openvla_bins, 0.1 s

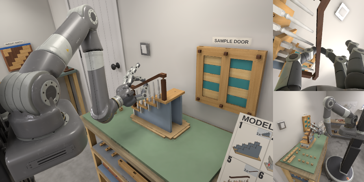R 37 -41 966, 68 -49 55, -53 -84 -9, 6, tips 0 -16 175, 30 95 176, 0 13 177, -30 94 176. Base. Camera 647, -11 -91 -41

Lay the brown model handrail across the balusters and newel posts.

128 130 129 128 128 128 0 128 128 128 128 128 128 128 128 128 128 128 128 128 128 128
